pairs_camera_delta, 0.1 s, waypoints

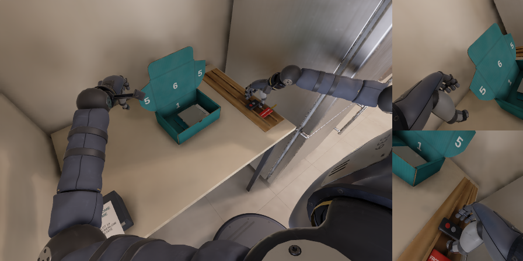R 273 -140 899, 2 61 79, -63 -60 48, 60, tips 15 9 124, 21 84 125, 4 85 125, -13 85 122, -26 84 111. L -246 -117 667, -1 25 97, 16 96 -25, 59, tips 15 -10 125, 21 -83 125, 4 -84 125, -12 -84 121, -27 -86 109. Base. Camera 1474, -2 -61 -79

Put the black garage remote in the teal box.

R: position x=+0 y=+2 z=+1 grip=-3 thumb thumb_x=+0 thumb_y=+3 thumb_z=+0 index index_x=+0 index_y=-3 index_z=+0 middle middle_x=+0 middle_y=-3 middle_z=+0 ring ring_x=+0 ring_y=-3 ring_z=+0 little little_x=-1 little_y=+3 little_z=-1 | L: position x=+1 y=+0 z=+0 thumb thumb_x=+1 thumb_y=+0 thumb_z=+0 index index_x=+0 index_y=+0 index_z=+0 middle middle_x=+0 middle_y=+0 middle_z=+0 ring ring_x=-1 ring_y=+0 ring_z=+0 little little_x=+0 little_y=+0 little_z=+0 | base forward=+0 left=+0 turn_left=+0.0
